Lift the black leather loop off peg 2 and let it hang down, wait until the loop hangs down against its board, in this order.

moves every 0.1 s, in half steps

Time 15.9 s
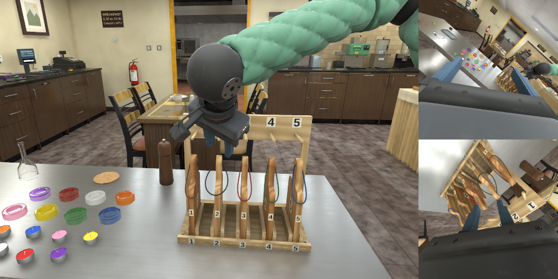C520 R508555387506580560420468551038e614477409 L418527260479507597589461522110e490605133

hold
hold
hold
hold
hold
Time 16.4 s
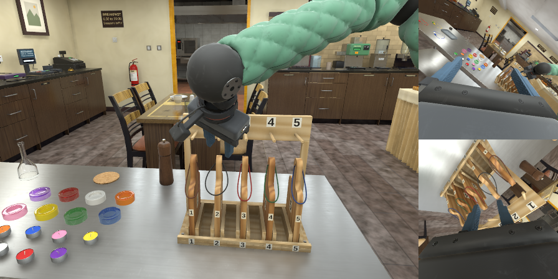C520 R508555387506580560420468551038e614477409 L418527260479507597589461522110e490605133

hold
hold
hold
hold
hold
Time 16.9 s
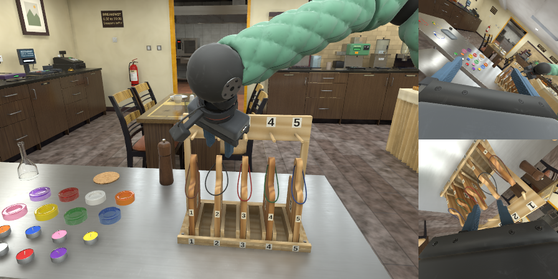C520 R508555387506580560420468551038e614477409 L418527260479507597589461522110e490605133

hold
hold
hold
hold
hold
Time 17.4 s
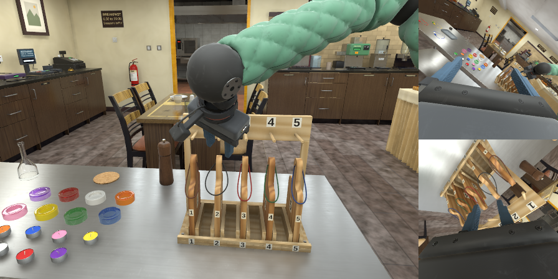C520 R508555387506580560420468551038e614477409 L418527260479507597589461522110e490605133

done
